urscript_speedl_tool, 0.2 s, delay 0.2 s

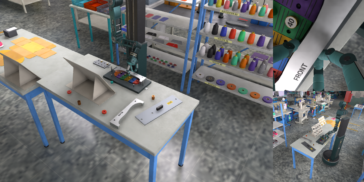R -46 1157 1738, 1 100 -2, 61 1 79, 23, tips 0 -46 153, 5 3 150, -6 3 151. Base. Camera 1204, -1 62 78, 100 1 0

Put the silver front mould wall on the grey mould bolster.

speedl(in_tool([-0.002, 0.001, -0.032, 0.00, 0.00, 0.00]), a=5)
rq_move(204)
set_thumb([0.000, -0.022, 0.001])
set_index([0.020, 0.012, 0.002])
set_middle([-0.018, 0.012, 0.002])
set_base([0.000, 0.000, 0.00])
